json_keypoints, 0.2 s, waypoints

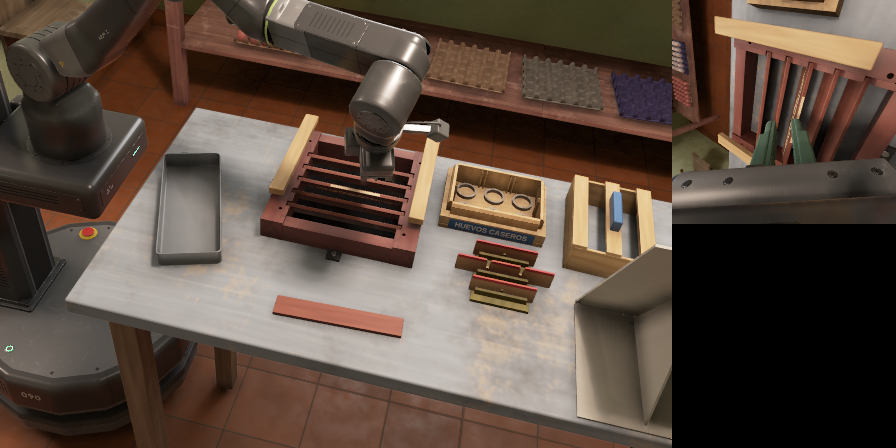R 688 -145 101, -7 48 -87, 26 -84 -48, 16. Base. Camera 765 -1039 808, -10 72 -69, 98 21 8
{"arm": {"points": [696.5, -202.4, 206.2, 683.0, -129.4, 110.2, 692.3, -159.7, 92.7]}, "base": [0.0, 0.0, 0.000]}

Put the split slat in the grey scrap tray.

{"arm": {"points": [678.9, -218.5, 201.4, 672.7, -139.4, 109.5, 677.0, -169.7, 90.3]}, "base": [0.2, 0.2, 0.000]}
